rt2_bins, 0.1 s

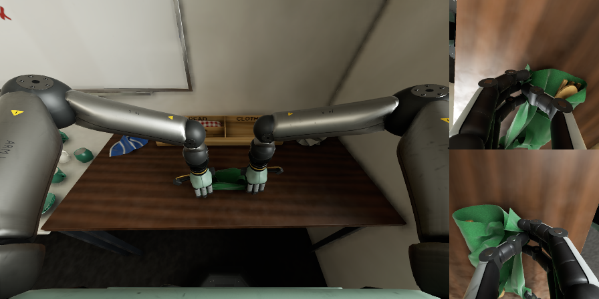R 462 -116 48, -1 0 -100, -100 -7 1, 0, tips 0 -2 143, 23 -1 144, 0 13 148, -23 0 144. L 450 89 43, 0 0 -100, 95 30 0, 0, tips 0 4 142, 23 -1 143, 0 -11 147, -23 -1 144. Base. Head 0 46. Camera 136 0 614, 69 0 -72, 0 -100 0

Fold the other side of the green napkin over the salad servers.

0 130 128 131 128 125 128 255 128 128 128 128 128 128 128 128 128 128 128 128 129 128 131 128 125 126 255 128 128 128 128 128 128 128 128 128 128 128 128 128 128 128 128 128
